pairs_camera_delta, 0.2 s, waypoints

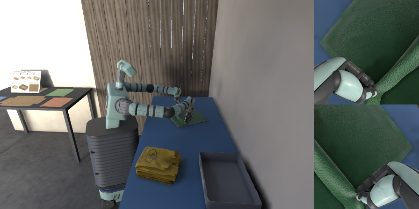R 258 150 1606, -48 85 20, 76 30 57, 0, tips 13 29 104, 18 39 104, 3 38 105. L 186 68 1788, -48 85 20, -84 -38 -39, 0, tips 13 -29 105, 18 -40 105, 3 -42 105. Base. Camera 848, -2 -91 -42

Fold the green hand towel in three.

R: position x=+3 y=+0 z=+1 rotation rx=+0.0 ry=+0.0 rz=+0.0 thumb thumb_x=+5 thumb_y=+34 thumb_z=-18 index index_x=-4 index_y=-23 index_z=-14 middle middle_x=+2 middle_y=-12 middle_z=-8 | L: position x=+2 y=+0 z=+1 rotation rx=+0.0 ry=+0.1 rz=+0.0 thumb thumb_x=+5 thumb_y=-38 thumb_z=-22 index index_x=-3 index_y=+23 index_z=-14 middle middle_x=+2 middle_y=+12 middle_z=-7 | base forward=+0 left=+0 turn_left=+0.0
